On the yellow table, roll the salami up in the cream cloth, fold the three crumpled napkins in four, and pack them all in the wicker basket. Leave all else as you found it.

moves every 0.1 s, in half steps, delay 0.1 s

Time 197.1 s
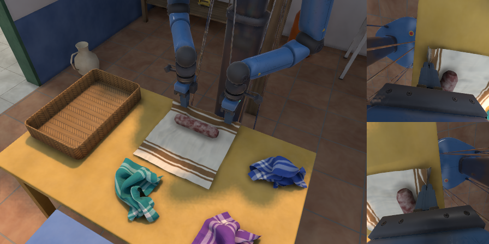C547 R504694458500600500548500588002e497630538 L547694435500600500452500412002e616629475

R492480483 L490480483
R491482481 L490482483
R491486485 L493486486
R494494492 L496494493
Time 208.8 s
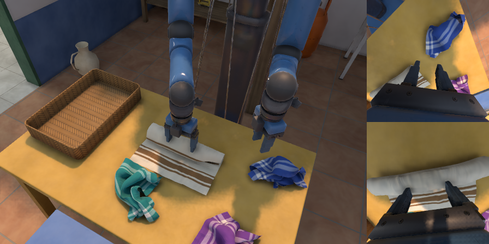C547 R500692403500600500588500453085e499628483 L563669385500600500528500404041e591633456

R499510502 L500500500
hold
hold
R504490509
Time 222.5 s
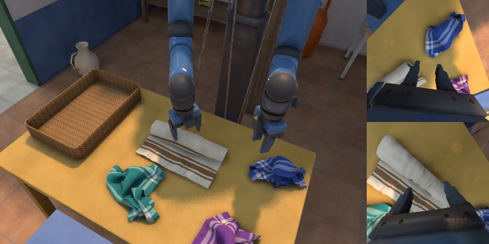C547 R505686413507599512594489533078e500629486 L563669385500600500528500404041e591633456

R503502503497536505500
R501504502497536505500
R501504502497536505500
R501504502497536505500
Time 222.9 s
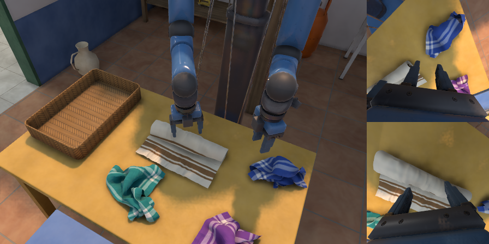C547 R506687413505600507600494506081e500630489 L563669385500600500528500404041e591633456

R501506502497536505500
R501506502497538505503
R499506502495538503500
R499506502495536503500
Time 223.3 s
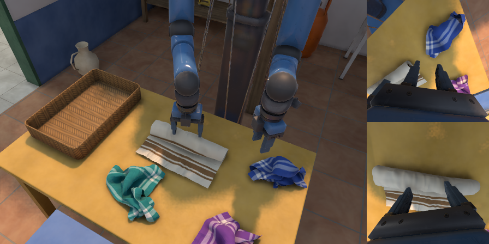C547 R506688414503600503597498477081e500630492 L563669385500600500528500404041e591633456

R500506500497536505500
R500504500497534505500
R500502500498520501500
R500500500500506500500
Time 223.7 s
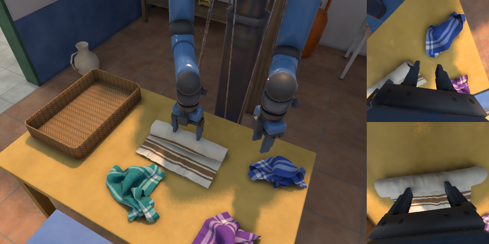C547 R506689414500600500588500453084e500631494 L563669385500600500528500404041e591633456

hold
R500498500500500500500
hold
hold
R503508505
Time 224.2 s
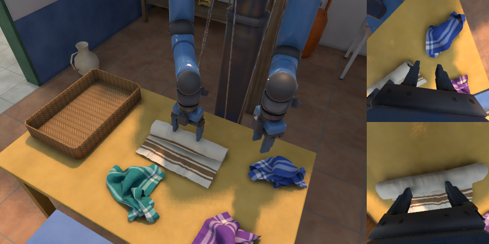C547 R506689414500600500588500452084e501631494 L563669385500600500528500404041e591633456

R504516507
R503512505
hold
hold
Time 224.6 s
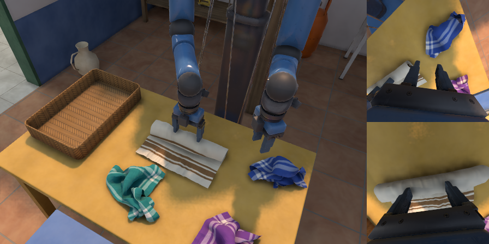C547 R507691415500600500588500452084e501631494 L563669385500600500528500404041e591633456

hold
R500500500
R500502500
hold
R498502499
R497502497
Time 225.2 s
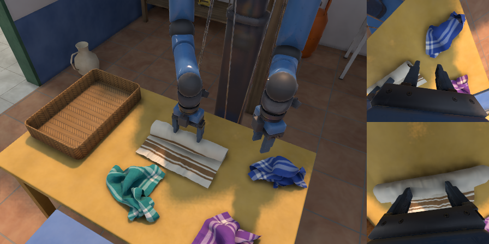C547 R506692415500600500588500452084e501631494 L563669385500600500528500404041e591633456

R496502493
R493504488
R491504485
R490504483
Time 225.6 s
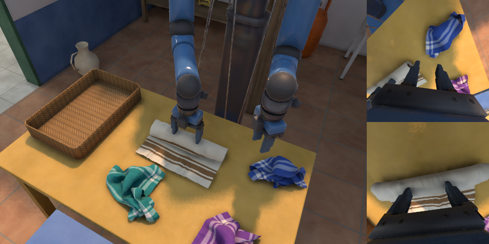C547 R505692412500600500588500452084e500630492 L563669385500600500528500404041e591633456

R491504481
R491504481
R488504482
R488506482
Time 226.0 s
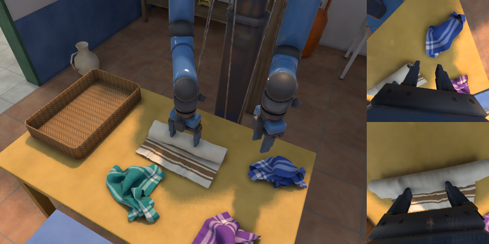C547 R503691408500600500588500452084e500629488 L563669385500600500528500404041e591633456

R490506483
hold
hold
hold
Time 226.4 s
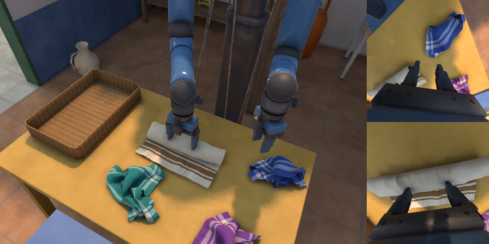C547 R502692406500600500588500452084e500629486 L563669385500600500528500404041e591633456

R501504502
hold
R499506498
R496506493
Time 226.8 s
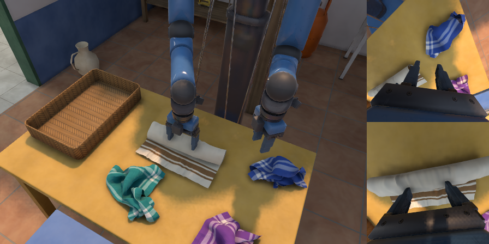C547 R501692406500600500588500452084e500629485 L563669385500600500528500404041e591633456

R493506488
R491506485
R491506485
R493506486
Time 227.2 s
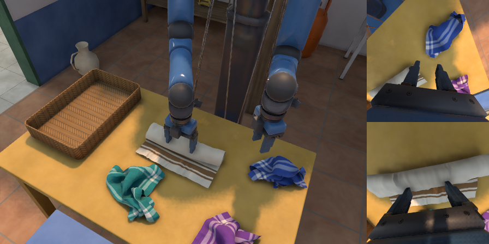C547 R500693402501600500588500452084e499627482 L563669385500600500528500404041e591633456

R493506488
R493504488
R494502490
hold
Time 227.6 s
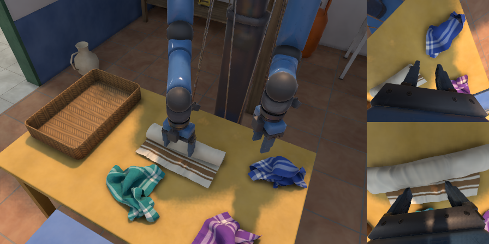C547 R498694400500600500588500452084e499626479 L563669385500600500528500404041e591633456

hold
hold
hold
R500496500
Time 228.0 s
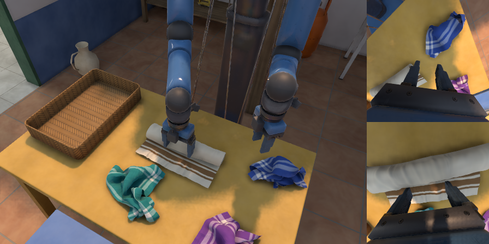C547 R498694400500600500588500452084e499626479 L563669385500600500528500404041e591633456

R501482502
R505468505499500502500
R512474518
R517486529
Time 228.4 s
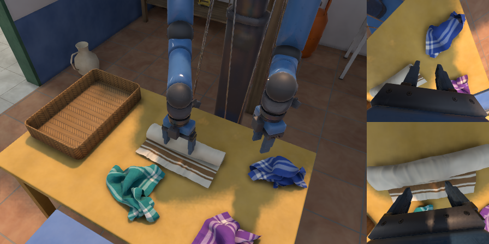C547 R499689401500600500588500452084e499627481 L563669385500600500528500404041e591633456

R518500534
R516510533
R509508519
hold
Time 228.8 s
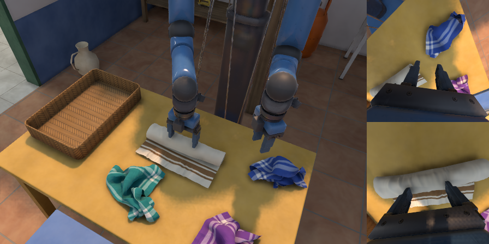C547 R503690408499600500588500452084e500629488 L563669385500600500528500404041e591633456

hold
R505504512
R512506524
R516506527
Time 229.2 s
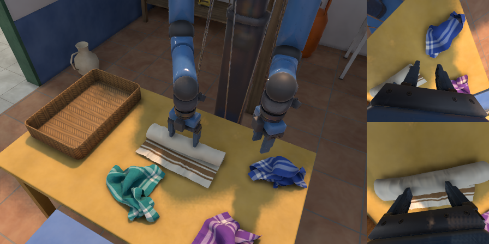C547 R504691410499600500588500452084e500630490 L563669385500600500528500404041e591633456

R512504524501500498500
R507502514
hold
hold
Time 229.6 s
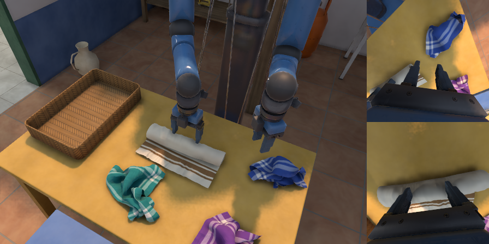C547 R506691413500600500588500452084e500631493 L563669385500600500528500404041e591633456

R500500500
R500502500
R501504502
R499504502
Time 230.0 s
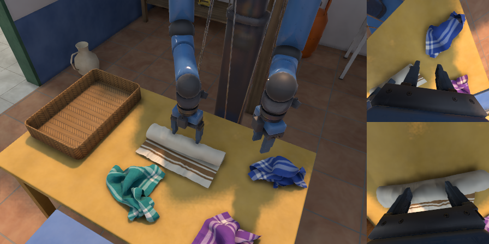C547 R506692413500600500588500452084e500631493 L563669385500600500528500404041e591633456

R500504500
R497504495
R494504490
R491504485
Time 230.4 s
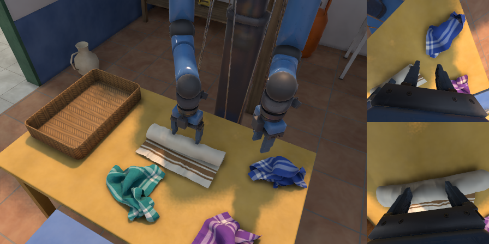C547 R505692412500600500588500452084e500630492 L563669385500600500528500404041e591633456

R489504480
R488504476
R486504476
R486504476
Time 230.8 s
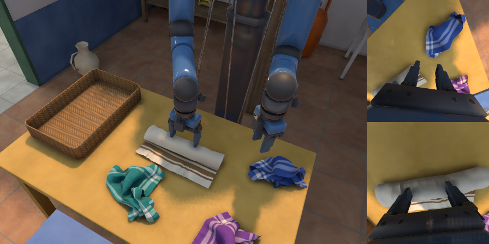C547 R503691408500600500588500452084e500629487 L563669385500600500528500404041e591633456

R485506477
R485506477
R487504478
R487502478
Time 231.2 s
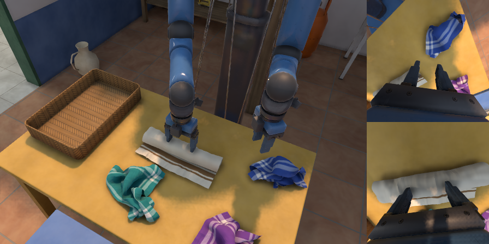C547 R500692402500600500588500452084e499627482 L563669385500600500528500404041e591633456

R487500478
R488500476
R488502476
R489502480
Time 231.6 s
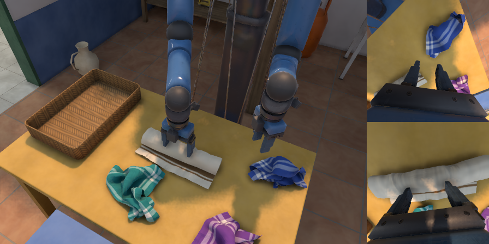C547 R497692397500600500588500452084e498625477 L563669385500600500528500404041e591633456

R491504485
R494502490
hold
hold
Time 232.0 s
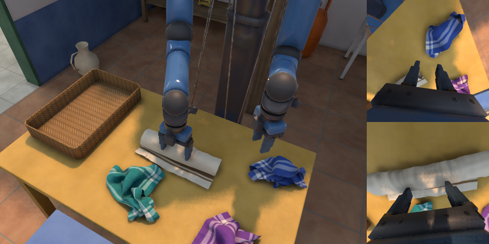C547 R496692395500600500588500452084e498624474 L563669385500600500528500404041e591633456

hold
R504488507
R508478517498500501500
R515484529
R521494539
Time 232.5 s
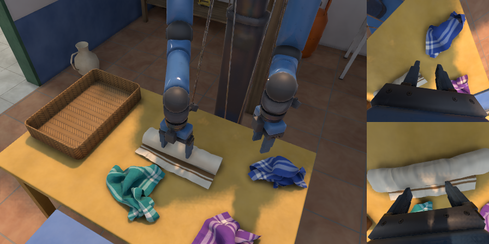C547 R497689398500600499588500452084e499626479 L563669385500600500528500404041e591633456

R521506539
R517516531
R508512517
R503504503
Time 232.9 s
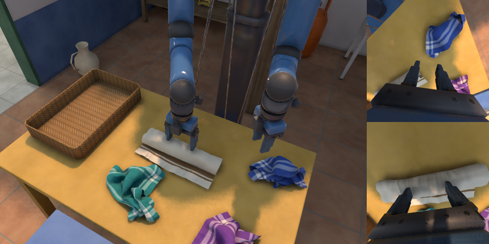C547 R501691405499600499588500452084e500629486 L563669385500600500528500404041e591633456

hold
hold
hold
hold
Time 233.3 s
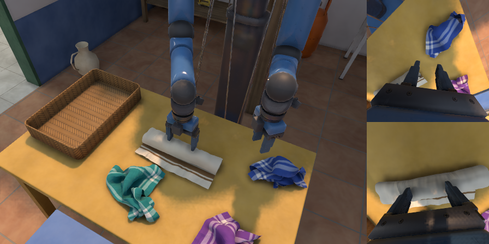C547 R501691405500600499588500452084e500629485 L563669385500600500528500404041e591633456

R499502502
hold
R500502500
R499502498
